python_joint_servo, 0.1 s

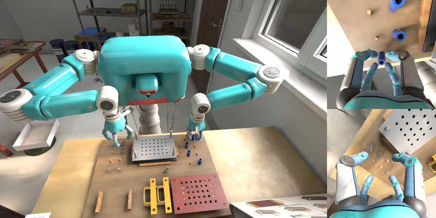R joints 78 49 -66 127 88 -94 97, 338 -139 132, 0 -1 -100, 100 -6 0, 69, tips 0 -46 123, 39 0 123, 0 36 123, -39 0 124. L joints 76 64 -87 137 -106 75 31, 303 215 46, 0 0 -100, 50 -87 0, 28, tips 0 21 123, 21 0 123, 0 -21 123, -21 0 123. Torso joints 377. Base. Camera 767 -1 671, -73 10 -67, 12 99 1
right.servo_j([1.358, 0.848, -1.151, 2.221, 1.541, -1.638, 1.693])
right.gripper.move(0.069)
right.move_thumb(0.000, -0.046, 0.123)
right.move_index(0.039, 0.000, 0.123)
right.move_middle(0.000, 0.036, 0.123)
right.move_ring(-0.039, 0.000, 0.124)
left.servo_j([1.318, 1.111, -1.521, 2.396, -1.844, 1.307, 0.545])
left.gripper.move(0.028)
left.move_thumb(0.000, 0.021, 0.123)
left.move_index(0.021, 0.000, 0.123)
left.move_middle(0.000, -0.021, 0.123)
left.move_ring(-0.021, 0.000, 0.123)
torso.move(0.377)
base.move(0.000, 0.000, 0.000)

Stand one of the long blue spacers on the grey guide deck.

right.servo_j([1.325, 0.873, -1.165, 2.234, 1.509, -1.621, 1.682])
right.gripper.move(0.050)
right.move_thumb(0.000, -0.036, 0.123)
right.move_index(0.026, 0.000, 0.123)
right.move_middle(0.000, 0.024, 0.123)
right.move_ring(-0.026, 0.000, 0.124)
